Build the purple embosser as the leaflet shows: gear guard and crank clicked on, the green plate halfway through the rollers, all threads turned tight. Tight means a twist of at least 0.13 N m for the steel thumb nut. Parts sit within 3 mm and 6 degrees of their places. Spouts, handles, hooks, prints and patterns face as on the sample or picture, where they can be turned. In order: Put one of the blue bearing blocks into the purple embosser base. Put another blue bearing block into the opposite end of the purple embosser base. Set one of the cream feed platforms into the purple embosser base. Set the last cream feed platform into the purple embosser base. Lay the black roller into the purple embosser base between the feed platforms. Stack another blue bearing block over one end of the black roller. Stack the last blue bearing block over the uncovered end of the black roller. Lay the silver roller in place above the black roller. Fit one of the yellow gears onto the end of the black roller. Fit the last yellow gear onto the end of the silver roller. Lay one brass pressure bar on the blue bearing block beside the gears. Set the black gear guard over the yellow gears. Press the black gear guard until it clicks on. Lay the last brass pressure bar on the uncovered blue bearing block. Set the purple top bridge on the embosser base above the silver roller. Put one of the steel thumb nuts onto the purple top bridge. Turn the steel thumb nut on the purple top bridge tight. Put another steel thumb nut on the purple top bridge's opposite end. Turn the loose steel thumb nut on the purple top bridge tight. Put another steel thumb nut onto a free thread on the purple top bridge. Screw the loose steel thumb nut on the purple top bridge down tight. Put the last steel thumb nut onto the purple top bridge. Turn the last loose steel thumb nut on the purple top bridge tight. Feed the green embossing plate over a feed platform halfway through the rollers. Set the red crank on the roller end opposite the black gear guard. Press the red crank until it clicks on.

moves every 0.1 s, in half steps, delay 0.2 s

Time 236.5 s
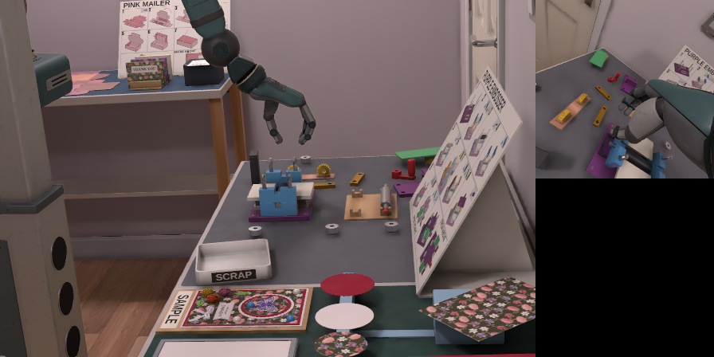C517 R500613690505599515599497486032t515523624i524570625m506570626e432482680

hold
hold
R506496497
R512492490500500500500
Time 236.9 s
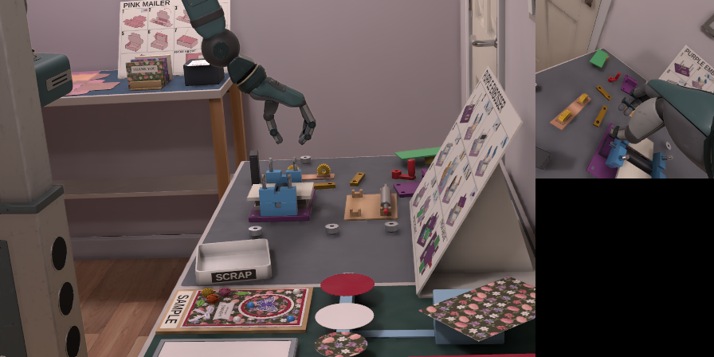C517 R500613690505599515599497487032t515523624i524571625m506570626e432482680

R530494477497502500500
R551498463494502500500
R568500451494502500500
R576498446492502500500
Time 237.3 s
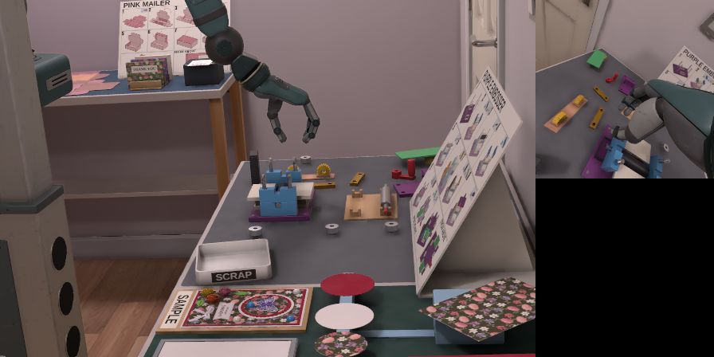C517 R503612688505599514599497486032t515523624i524571625m506570626e433482679

R580498441492500500500
R580500441492500500500
R580500438492500500500
R579500440492500500500
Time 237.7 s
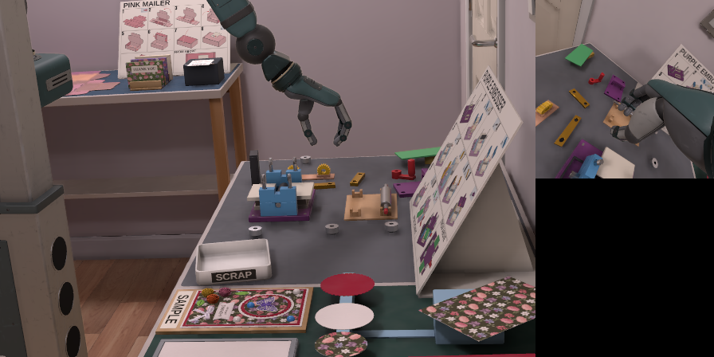C517 R521612675504600508599497485032t515523624i524571625m506570626e438491672

R574500446493500499500
R565506452493498499500
R549522463
R532540475497500500500
